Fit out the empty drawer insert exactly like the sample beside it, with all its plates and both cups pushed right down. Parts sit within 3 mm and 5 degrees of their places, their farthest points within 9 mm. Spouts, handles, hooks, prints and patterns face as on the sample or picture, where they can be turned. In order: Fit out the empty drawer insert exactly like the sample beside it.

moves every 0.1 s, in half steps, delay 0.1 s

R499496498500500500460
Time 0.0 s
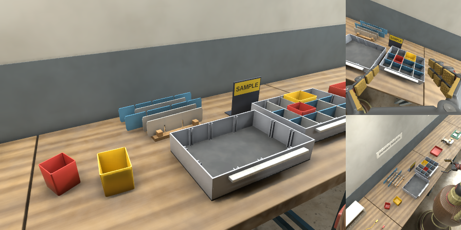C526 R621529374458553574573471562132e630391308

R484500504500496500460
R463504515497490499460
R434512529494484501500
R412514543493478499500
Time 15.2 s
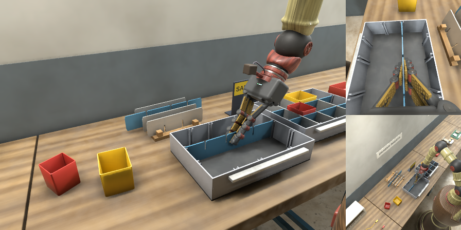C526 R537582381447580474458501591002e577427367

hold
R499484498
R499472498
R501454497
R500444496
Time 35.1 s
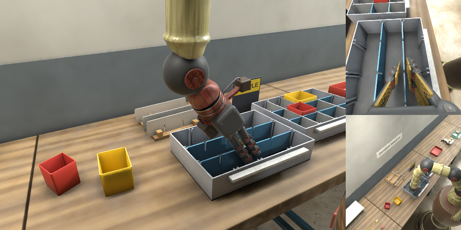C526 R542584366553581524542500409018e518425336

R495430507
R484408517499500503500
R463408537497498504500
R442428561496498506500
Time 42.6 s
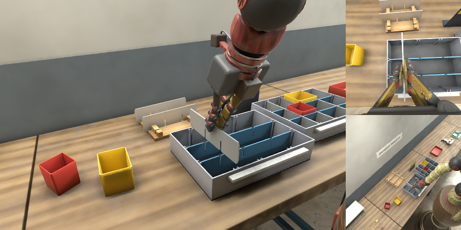C526 R521563364482590540591499542002e558404304

R502500499501500502500
R504504498
R505508497
R504512498
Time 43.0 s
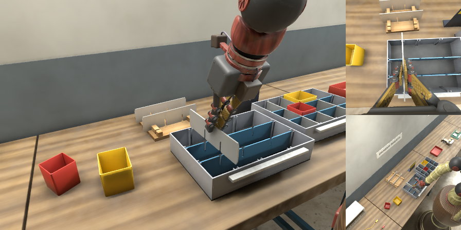C526 R521564364481589541591500542002e559406303

R502518499
R503524501
R503530501
R504540498
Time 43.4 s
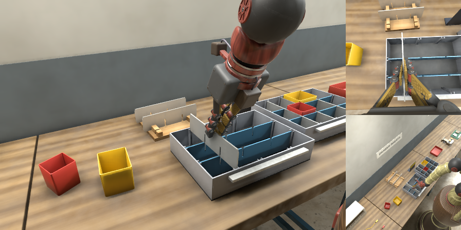C526 R521567364481589541591500542002e558409304

R504546498
R503546501
R503536501e489532519
R504524498e487520518
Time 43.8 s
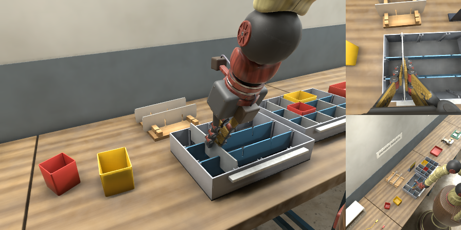C526 R521576364481589541591500542002e556417307

R504512498e489510514
Re494504510
hold
hold
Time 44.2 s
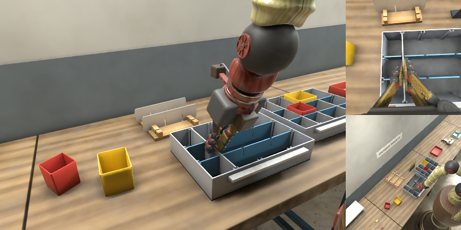C526 R521578364481589541591500542002e555418308

R504500498
R504496498
hold
hold
hold
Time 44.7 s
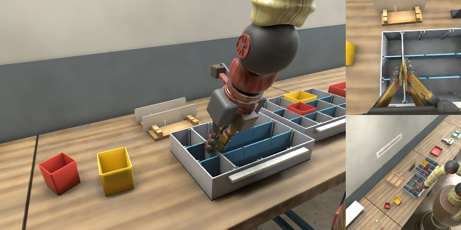C526 R521578364481589541591500542002e555418308

hold
R503496496
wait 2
R504508498
R502520499
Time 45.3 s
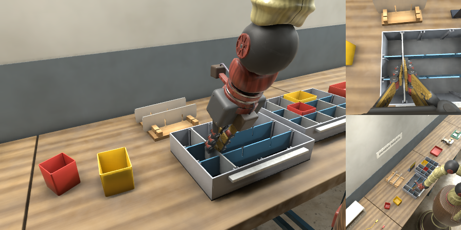C526 R521578364481589541591500542002e555418308

R502520499
hold
R504506498
R504502498
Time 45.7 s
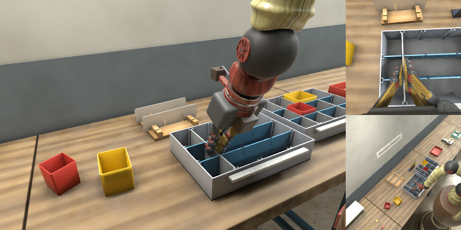C526 R521579364481589542591500542002e555419308

R503500496
hold
hold
R504500498498500501512
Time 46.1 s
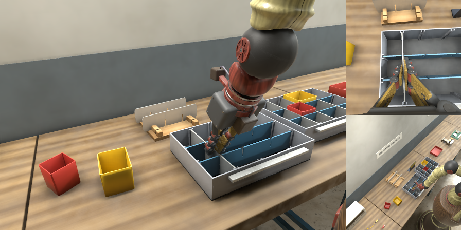C526 R521579364481589542591500542002e555419308

hold
hold
hold
hold
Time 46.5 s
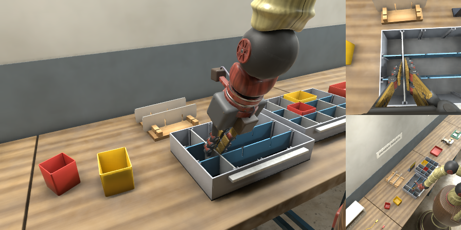C526 R521580364481589541591500542016e555419308

hold
R504492498
R504472498
R503446501
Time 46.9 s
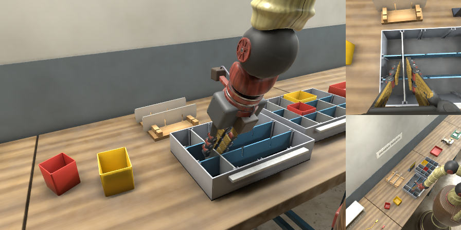C526 R521579364481589541591500542018e555419308

R497420515500510500500
R491414527500522500500
R483434542500532500500
R480464549499538498500
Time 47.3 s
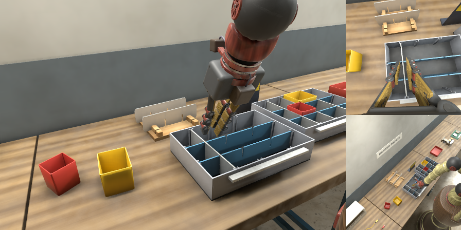C526 R519564367484589543594501533018e555407307

R480486553499540498500
R480494553500540500500
R483496549501542502500
R483496549501542502500
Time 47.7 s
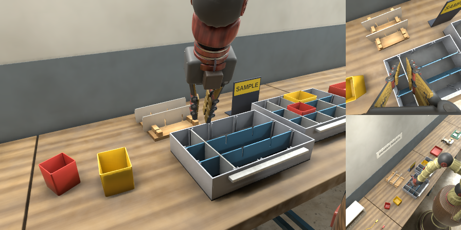C526 R514561378497589545600500506018e543401318

R483496549500540500500
R481498550500540500500
R481498550500540500500
R481498550502542499500
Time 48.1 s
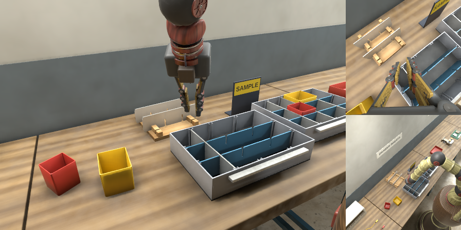C526 R509561390512589543596500473018e530403329

R481496550503542501500
R480496549501540502500
R483496549501540502500
R483498549500540500500
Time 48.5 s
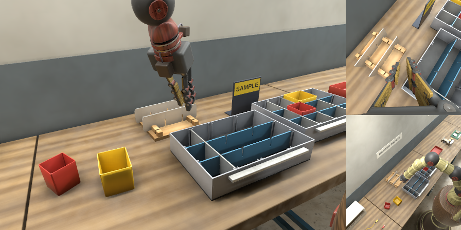C526 R505561399523589539587500450018e525406334

R483498549500540500500
R480498549500540500500
R480498549501540502500
R482502548501540502500
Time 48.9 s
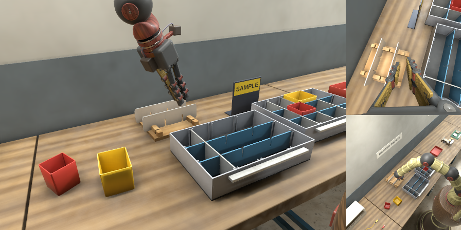C526 R500561411534589530566500425018e520416342

R484506544500536500500
R487512536502530499500
R492516524503520501500
R497516513503512501500
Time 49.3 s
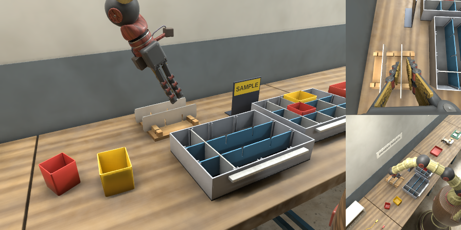C526 R497564419540589522548500412018e517426348

R500508504
R503500501
hold
hold
